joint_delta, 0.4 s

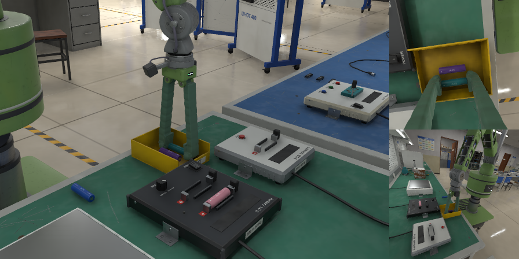R joints 65 56 100 -1 24 -64, 306 -508 24, 0 0 -100, 0 100 0, 63. Torso joints 94. Camera -384 -1121 519, 70 57 -44, 64 -77 3

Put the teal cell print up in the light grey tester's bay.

R500470511500519500497
